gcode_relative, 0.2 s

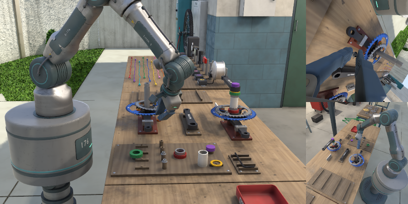R 486 4 87, -36 48 -80, -49 63 60, 13. Base. Camera 756 -1114 513, -25 92 -32, 97 26 0

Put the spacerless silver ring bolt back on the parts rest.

G91 G1 X17.1 Y-43.6 Z-11.0 A0.3 B0.1 C-0.1 S8.7
